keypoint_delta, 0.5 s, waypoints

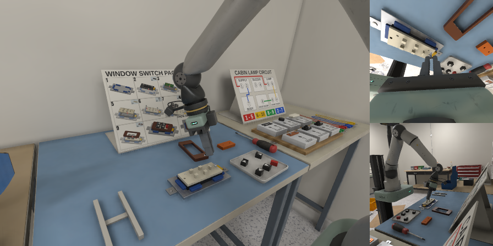R 89 272 492, 36 93 -11, 30 0 95, 8. Camera 346, 2 36 93, 100 -6 0

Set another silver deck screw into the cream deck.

R420530427596445573568445565
